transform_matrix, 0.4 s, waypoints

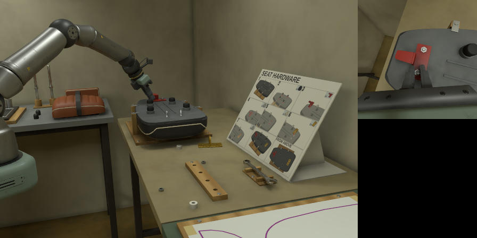R 807 152 121, 51 -11 -86, -21 -98 0, 12. Base. Camera -273 -1050 418, 70 67 -25, 68 -73 -4
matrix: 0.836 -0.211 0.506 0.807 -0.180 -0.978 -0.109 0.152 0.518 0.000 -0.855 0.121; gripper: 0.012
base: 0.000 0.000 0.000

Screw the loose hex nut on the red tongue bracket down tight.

matrix: 0.836 -0.211 0.506 0.807 -0.181 -0.977 -0.109 0.152 0.518 0.000 -0.856 0.121; gripper: 0.027
